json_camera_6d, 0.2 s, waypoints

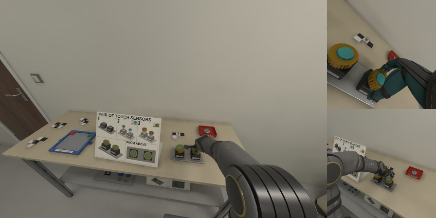R 204 256 681, 0 84 54, 30 -52 80, 63, tips 13 2 105, 18 77 105, 3 77 105. Base. Camera 661, 0 -84 -55
{"arm": {"position": [0.204, 0.256, 0.681], "rotation": [-0.954, -0.162, 0.252, 0.300, -0.517, 0.802], "gripper": 0.063, "thumb": [0.013, 0.002, 0.105], "index": [0.018, 0.077, 0.105], "middle": [0.003, 0.077, 0.105]}, "base": [0.000, 0.000, 0.000]}

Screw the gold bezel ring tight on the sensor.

{"arm": {"position": [0.205, 0.255, 0.681], "rotation": [-0.998, -0.037, 0.058, 0.069, -0.549, 0.833], "gripper": 0.063, "thumb": [0.013, 0.002, 0.105], "index": [0.018, 0.077, 0.105], "middle": [0.003, 0.077, 0.105]}, "base": [0.000, 0.000, 0.000]}
